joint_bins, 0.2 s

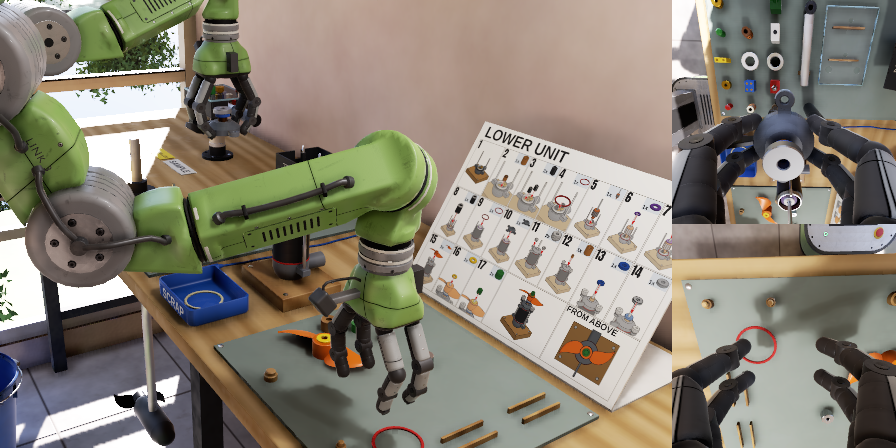R joints 21 11 2 91 133 132 21, 468 -341 68, 0 1 -100, 0 100 1, 63, tips 19 -39 146, 18 39 147, -18 39 147, -18 -39 147. L joints 5 1 63 48 121 146 -63, 550 238 221, 0 1 -100, 100 1 0, 42, tips 18 29 146, 18 -29 147, -18 -30 147, -18 30 146. Torso joints 820. Base. Camera 20 -906 555, 52 77 -38, 84 -55 4

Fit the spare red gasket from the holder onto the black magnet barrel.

139 138 122 113 140 110 128 127 128 128 128 128 128 128 128 128 128 128 128 128 128 128 128 128 128 128 128 56 128 128 128 128 128 128 128 128 128 128 128 128 128 128 128 128
